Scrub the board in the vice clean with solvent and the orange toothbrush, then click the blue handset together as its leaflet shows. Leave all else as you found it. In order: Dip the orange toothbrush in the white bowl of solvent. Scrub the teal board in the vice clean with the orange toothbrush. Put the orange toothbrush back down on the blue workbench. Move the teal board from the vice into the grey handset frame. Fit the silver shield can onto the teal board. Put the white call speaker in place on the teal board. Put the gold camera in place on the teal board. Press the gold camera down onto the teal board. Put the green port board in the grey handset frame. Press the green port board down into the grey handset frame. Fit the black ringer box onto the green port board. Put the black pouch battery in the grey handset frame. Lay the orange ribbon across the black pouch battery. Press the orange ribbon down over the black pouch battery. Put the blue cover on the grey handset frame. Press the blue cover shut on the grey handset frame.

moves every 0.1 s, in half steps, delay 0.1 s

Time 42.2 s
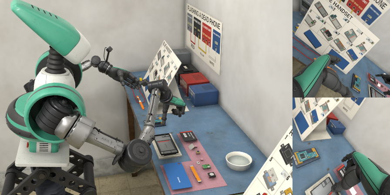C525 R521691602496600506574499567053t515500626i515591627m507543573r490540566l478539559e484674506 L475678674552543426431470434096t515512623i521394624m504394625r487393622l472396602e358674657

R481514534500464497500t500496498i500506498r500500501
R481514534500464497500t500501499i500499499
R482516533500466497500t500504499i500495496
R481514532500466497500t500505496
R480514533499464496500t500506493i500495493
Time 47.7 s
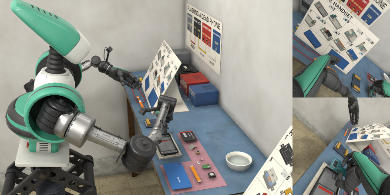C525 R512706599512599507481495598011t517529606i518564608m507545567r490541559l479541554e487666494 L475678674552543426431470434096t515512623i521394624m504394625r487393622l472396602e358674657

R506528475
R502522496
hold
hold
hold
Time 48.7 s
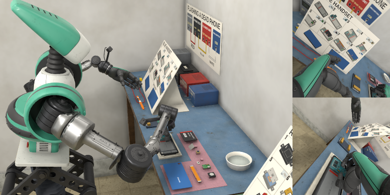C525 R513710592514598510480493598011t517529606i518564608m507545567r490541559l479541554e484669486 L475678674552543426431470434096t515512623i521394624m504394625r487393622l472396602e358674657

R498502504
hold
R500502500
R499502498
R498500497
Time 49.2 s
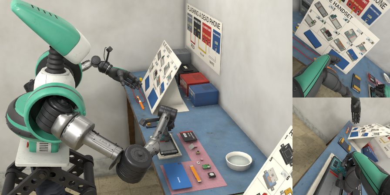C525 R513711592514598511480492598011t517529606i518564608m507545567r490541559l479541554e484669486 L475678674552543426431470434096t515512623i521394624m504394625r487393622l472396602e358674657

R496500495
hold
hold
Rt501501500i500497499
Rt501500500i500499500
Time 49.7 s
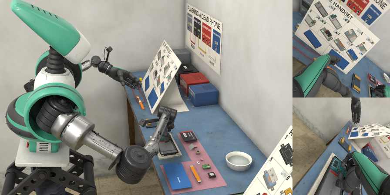C525 R513711592514598511480492598011t517529606i518565608m507545567r490541559l479541554e484669485 L475678674552543426431470434096t515512623i521394624m504394625r487393622l472396602e358674657

Rt500499500i500501500
Rt500498500i500502500
Rt500497500
Rt500497500i500503500
Rm500499504r500500502l500499502
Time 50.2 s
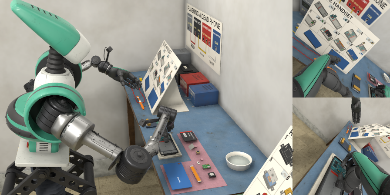C525 R512711591514598510480492598013t517527606i518566608m507545567r490541559l479541554e484669485 L475678674552543426431470434096t515512623i521394624m504394625r487393622l472396602e358674657

Ri500502499m500499505r500499504l500500503
R500498500m500500505r500499504
R498492501m500500504r500500504l500500503
R498484501i499500500r500500502
R500480500r500500502
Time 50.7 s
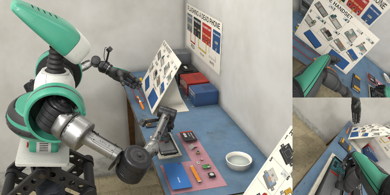C525 R512711592514598511480492598016t517525606i518569608m507544572r491540563l479541557e484669485 L475678674552543426431470434096t515512623i521394624m504394625r487393622l472396602e358674657

R500482500l500499501
R500488500r499500501
Rl500499501
hold
hold
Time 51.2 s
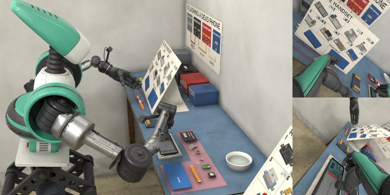C525 R512707592514598511480492598016t517525606i517569608m507544574r490540565l478539559e485668485 L475678674552543426431470434096t515512623i521394624m504394625r487393622l472396602e358674657

R510494493501500494500
R522488483502498489500t500498500i500501500
R545492466502498479500
R565500454502498469500t500498500i500502500
R575506446502498466500i500502500
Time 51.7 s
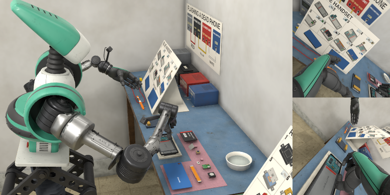C525 R518705588523597511479493598018t517524606i517569608m507544574r490540566l478539559e484667482 L475678674552543426431470434096t515512623i521394624m504394625r487393622l472396602e358674657

R576508445502498466500t500498500i500502500
R568508451502500469500
R556506461501500472500
R530502477
R511500492501500494500t499500500
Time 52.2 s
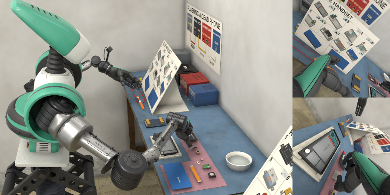C525 R537707575549586514476498597021t517522606i517572608m507544574r490540566l478539559e480666474 L475678674552543426431470434096t515512623i521394624m504394625r487393622l472396602e358674657

hold
hold
R503506500503504498500i500501500
R507514502506510498500t500499500
R510520503509514498500
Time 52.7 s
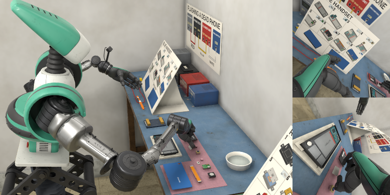C525 R539707574552584514477498597021t516522606i517572608m507544574r490540566l478539559e480666473 L475678674552543426431470434096t515512623i521394624m504394625r487393622l472396602e358674657

R512522503510512497500
R508520501506508498500
R504512502
R501506502
R500502500
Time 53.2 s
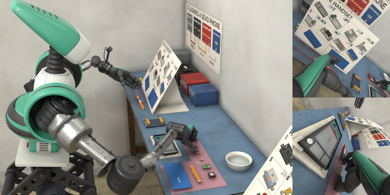C525 R542712575555583514486492599023t516521606i517573608m507544574r490540566l478539559e478670473 L475678674552543426431470434096t515512623i521394624m504394625r487393622l472396602e358674657

hold
Rt500503500i500497500
Rt500505500i500495500
Ri500495500
Rt501503500i501495500
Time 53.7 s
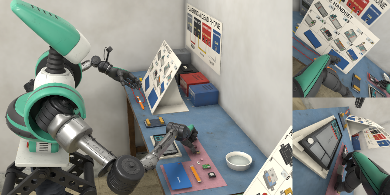C525 R542713575555583514486492599019t516523606i517570608m507544574r490540566l478539559e478670473 L475678674552543426431470434096t515512623i521394624m504394625r487393622l472396602e358674657

Rt501502500i501495500
Ri501495500
Rt500499500i500498499l501500500
Rt499500499m500500497r500501498l501500498
Rr500500497
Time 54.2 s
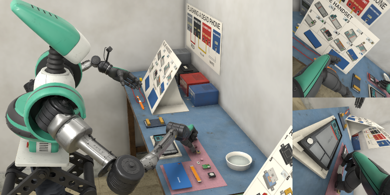C525 R542713575555583514486492599015t517525606i518566609m507544574r490540566l478539559e478670473 L475678674552543426431470434096t515512623i521394624m504394625r487393622l472396602e358674657

Rt500503500i501497499m500500497l500500497
Rm500500497r500500497
Rr500501498l500501498
Rt500502499i500496499
Rr500501499
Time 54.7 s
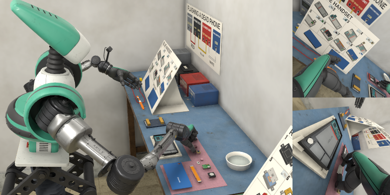C525 R542712575555583514486492599015t517525607i518566608m507544570r490540562l478539556e478670473 L475678674552543426431470434096t515512623i521394624m504394625r487393622l472396602e358674657

R500494500
R500488500
R498478501
R494474502
R480478510499498508500
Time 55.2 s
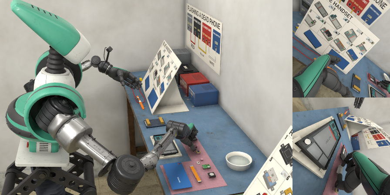C525 R542711575555583514486492599014t517526607i517566609m507544569r490541561l478540555e478669473 L475678674552543426431470434096t515512623i521394624m504394625r487393622l472396602e358674657

R464484519497496520500
R450490527496496528500
R441494532497496532500
R436498535495496534500e516496525
R438498534495496534500
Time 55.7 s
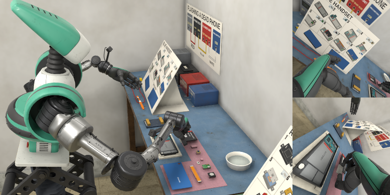C525 R531707580538592514484492598014t517526607i517566609m507544569r490541561l478540555e481668476 L475678674552543426431470434096t515512623i521394624m504394625r487393622l472396602e358674657

R439498536495496534500
R439498536496496535500
R438498534496496535500
R441500532495496534500
R457510522495498524500
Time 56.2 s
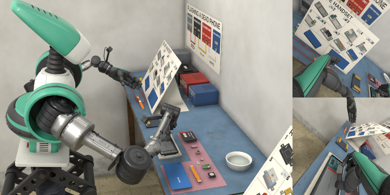C525 R513707589507599510484491598014t517526607i517566609m507544569r490541561l478540555e484668485 L475678674552543426431470434096t515512623i521394624m504394625r487393622l472396602e358674657

R477520512498498514500
R491516504
hold
hold
R500500500
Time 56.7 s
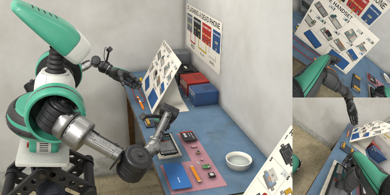C525 R506710593495600508483491598014t517526607i517566609m507544569r490541561l478540555e484670489 L475678674552543426431470434096t515512623i521394624m504394625r487393622l472396602e358674657

R500500500500502497500
R500500500500504490500
R500500500502506483500
R500502500501506482500
R500502500501506482500
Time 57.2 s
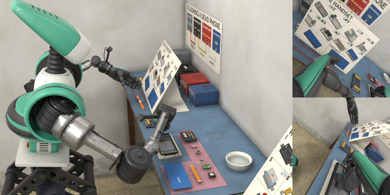C525 R506710593500600508485492598014t517526607i517566609m507544569r490541561l478540555e484670487 L475678674552543426431470434096t515512623i521394624m504394625r487393622l472396602e358674657

R500504500
R500506500
R500504500
hold
hold
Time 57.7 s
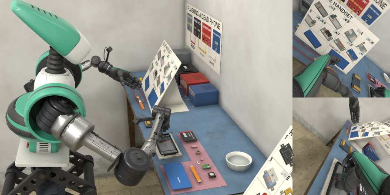C525 R507711593510599509487492599014t517526607i517566609m507544569r490541561l478540555e483671485 L475678674552543426431470434096t515512623i521394624m504394625r487393622l472396602e358674657

Rt499501500i500498499
Rt500499500i500499500
Ri500501500
Rt500498500i500502500
Rt500497500i500504500
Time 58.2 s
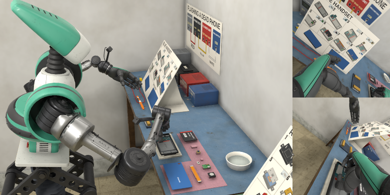C525 R507711593510599509487492599015t517525607i517566609m507544569r490541561l478540555e483671485 L475678674552543426431470434096t515512623i521394624m504394625r487393622l472396602e358674657

hold
Rt500499500i499503500
Ri499502500
R500496500i499502500
R500488500
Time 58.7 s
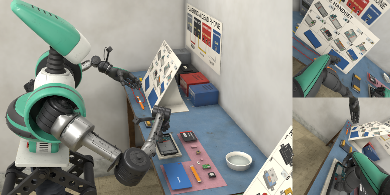C525 R507711593510599509487492599020t517523607i517570608m507544569r490541561l478540555e483671485 L475678674552543426431470434096t515512623i521394624m504394625r487393622l472396602e358674657

R500482500i500501500m500500501r500500501l500500501
R500482500m500500503r500500502l500499502
R498486501i500499500m500500504r500499503l501499503
R498492501i500499499m500500504r500499503
Rr500500502
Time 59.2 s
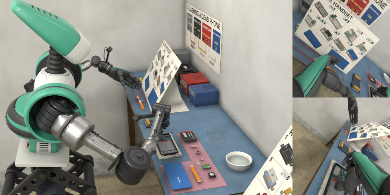C525 R507707593510599509487492599020t517523607i517572608m507543571r490541563l478539557e484670485 L475678674552543426431470434096t515512623i521394624m504394625r487393622l472396602e358674657

Rr500500502l500500502
hold
R496502508499500506500
R491508524498500514500
R490514530498500517500
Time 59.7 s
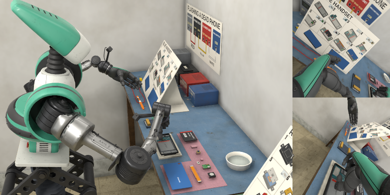C525 R506707594509599509487492599020t517523607i517571607m507544574r490540566l479539560e484670486 L475678673552543426431470434096t515512623i521394624m504394625r487393622l472396602e358674657

R494518522497500512500e506500525
R497518510
R498512501
R499508498
R499508498
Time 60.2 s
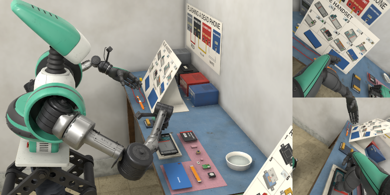C525 R504711598500600507488493599020t517523607i517571607m507544574r490540566l479539560e485671492 L475678674552543426431470434096t515512623i521394624m504394625r487393622l472396602e358674657

hold
hold
R500502500t500500501
R500494500
R502478499501502502500
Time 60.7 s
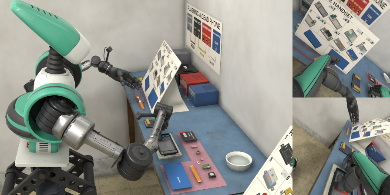C525 R504711598500600507488493599019t517523606i517571607m507544574r490540566l479539560e485671492 L475678674552543426431470434096t515512623i521394624m504394625r487393622l472396602e358674657

R507464492501506502500
R518472474498518501500t500503499i500497499l500500499
R530488457498532501500t500502499i500498500l501500500
R536498451500538503500t500503499i500497499l500500499
R537502450498538501500t500501500i500499500l501500500
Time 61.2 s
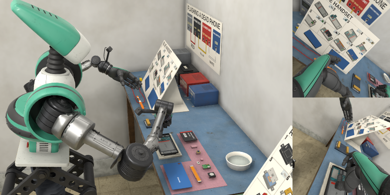C525 R508706593500600506501494600017t517525606i517569607m507544574r490540566l479539559e485669487 L475678674552543426431470434096t515512623i521394624m504394625r487393622l472396602e358674657

R537504452498538501500i500498500
R535502454498538501500t501504499i501495499m500500498r500500498l500500498
R535502454498538501500t501500500i500500501m500500501r500500501l500500501
R535502454498536501500t501504499i501497499m500500499r500500499l500500499
R534504452498536501500t500500501i500501501m500500501r500500501l500500501
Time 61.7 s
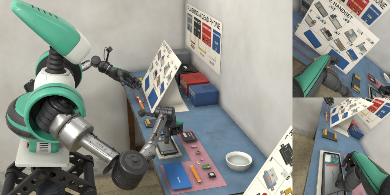C525 R518707580501600505536495593012t517528605i518565607m507544573r490540565l479539558e481668476 L475678674552543426431470434096t515512623i521394624m504394625r487393622l472396602e358674657

R534504452498538501500t500501500i500498500
R535502454497538502500t500500501i500500501e492492479
R534502455497538502500t500502500i500498500e494492482
R535502454498538501500t500501500i500500501e492496483
R535504454498538501500t500502499i500498499e492498486
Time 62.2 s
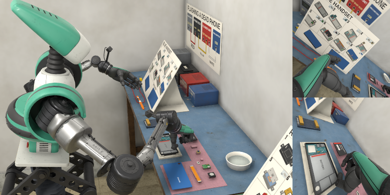C525 R528708568500600504566497575010t518529606i518564607m507543574r490540566l478539559e478667470 L475678674552543426431470434096t515512623i521394624m504394625r487393622l472396602e358674657

R535502454497538500500t500501500i500499500
R535502454497538500500t500502500i500498499
R535502454498536501500t500501501i500499501
R537502452498536501500t500502499i500498499
R539502448498538501500t500501500i500499500
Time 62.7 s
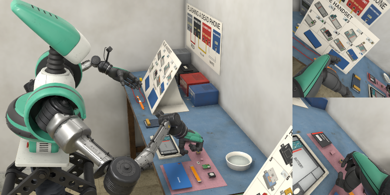C525 R537708555500600502588499547007t518532606i518563607m507543574r490540566l478539559e476667467 L475678674552543426431470434096t515512623i521394624m504394625r487393622l472396602e358674657

R536502451498536501500t500502499i500497499
R521502472498522501500t500500501i500500501
Rt500502499i500498499
R500500500t500499501i500501501
hold
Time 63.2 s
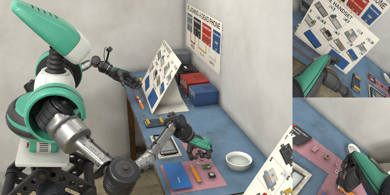C525 R544709546500600501597500525004t518533606i518561607m507543574r490540566l478539559e475667466 L475678674552543426431470434096t515512623i521394624m504394625r487393622l472396602e358674657

hold
hold
R500512500497492500500
R498522501497484500500
R498526501499486498500
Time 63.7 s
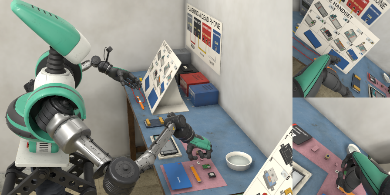C525 R544710546500600500596500527005t518533607i518561608m507543574r490540566l478539559e475667466 L475678674552543426431470434096t515512623i521394624m504394625r487393622l472396602e358674657

R499522498500494500500
R499514498
hold
hold
Rt500503500i500497500
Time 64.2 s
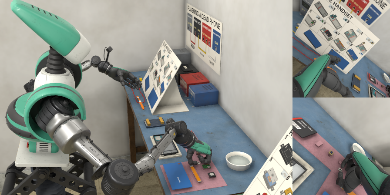C525 R544715546500600500594500533005t518532607i518561608m507543574r490540566l478539559e474668466 L475678674552543426431470434096t515512623i521394624m504394625r487393622l472396602e358674657

Rt500505500i500495500
Ri501495500
Ri501495500
Ri501495500
Rt500497499i500499499
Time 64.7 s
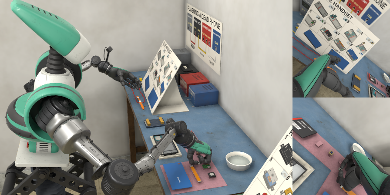C525 R544715546500600500594500533000t518537607i519556608m507543574r490540566l478539559e474668466 L475678674552543426431470434096t515512623i521394624m504394625r487393622l472396602e358674657

Rt500499498i500498498m500500499r500500499l500500499
R500500500i500499498m500500497r500500497l501500498
Rt500502499i500498499l501500497
Rm500500497r500500497
Rm500500497r500501498l500501498
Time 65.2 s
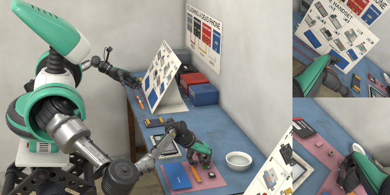C525 R544715546500600500594500533000t517535605i519554607m507544571r490540563l479539557e474668466 L475678674552543426431470434096t515512623i521394624m504394625r487393622l472396602e358674657

Rr500501498
hold
R500498500
R500492500
R500484500
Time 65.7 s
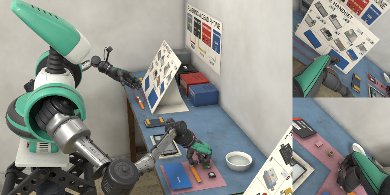C525 R544715546500600500594500533000t517535606i519554607m507544568r490541561l479540555e474668466 L475678674552543426431470434096t515512623i521394624m504394625r487393622l472396602e358674657

R499476498
R498470501
R493468510
R485472524
R469482546499504498500e514502522
